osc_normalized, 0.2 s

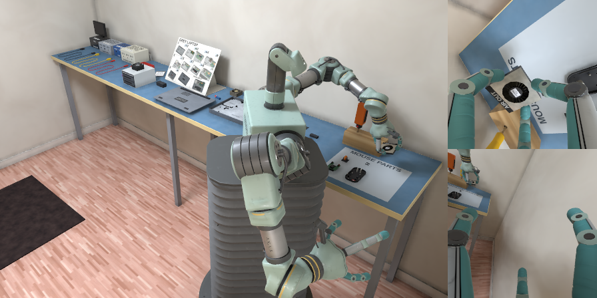R 178 -486 1100, 88 47 -8, 47 -88 -4, 142, tips 0 -82 147, 71 41 147, -71 41 147. L 559 206 932, 37 -1 -93, -65 -71 -26, 54, tips 0 24 143, 39 -16 146, -37 -15 146. Base. Camera -172 -1118 1788, 2 85 -53, 100 -3 -1

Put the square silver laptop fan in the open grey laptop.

[-0.001, -0.003, -0.001, 0.000, 0.000, 0.000, -1.00, 0.000, 0.000, 0.000, 0.000, 0.000, 0.000, 0.000, 0.000, 0.000, -0.001, -0.002, 0.001, 0.000, 0.000, 0.000, 0.45, 0.000, 0.000, 0.000, 0.000, 0.000, 0.000, 0.000, 0.000, 0.000, -0.153, 0.159, 0.000]
